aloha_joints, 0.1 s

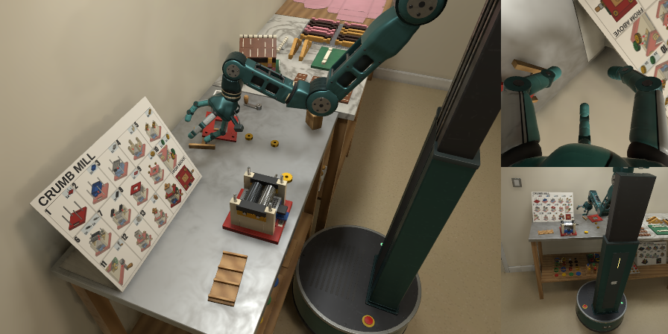R joints -11 26 88 6 -105 -23, 610 167 970, 61 46 -64, 53 36 77, 82, tips 0 -49 152, 43 25 152, -43 25 152. Torso joints 758. Base. Camera 94 964 1700, 28 -67 -69, -92 -38 0
[-0.199, 0.451, 1.530, 0.097, -1.828, -0.395, 0.56, 0.000, -0.049, 0.152, 0.043, 0.025, 0.152, -0.043, 0.025, 0.152, 0.758, 0.000, 0.000, 0.000]

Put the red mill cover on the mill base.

[-0.156, 0.468, 1.487, 0.077, -1.801, -0.599, 0.56, 0.000, -0.049, 0.153, 0.042, 0.025, 0.152, -0.043, 0.025, 0.153, 0.758, 0.000, 0.000, 0.000]
